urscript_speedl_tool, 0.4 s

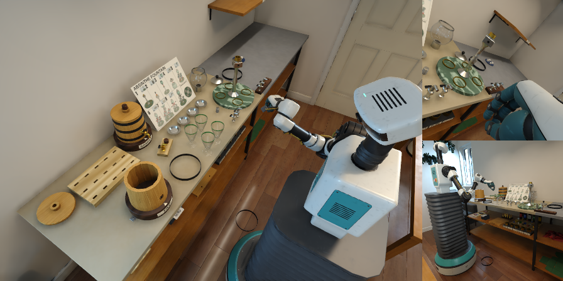R 324 810 967, -4 94 34, -10 -34 94, 0, tips 14 46 123, 24 59 125, 5 52 128, -10 42 60, -21 40 54. Base. Camera 1857, 2 74 68, 100 -3 0

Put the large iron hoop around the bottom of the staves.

speedl(in_tool([0.041, -0.046, 0.182, 0.32, -0.07, -0.38]), a=5)
rq_move(159)
set_thumb([0.000, -0.061, 0.004])
set_index([0.000, 0.030, 0.003])
set_middle([0.003, 0.061, 0.005])
set_ring([0.000, -0.005, 0.009])
set_little([-0.001, -0.003, 0.010])
set_base([0.000, 0.000, 0.000])
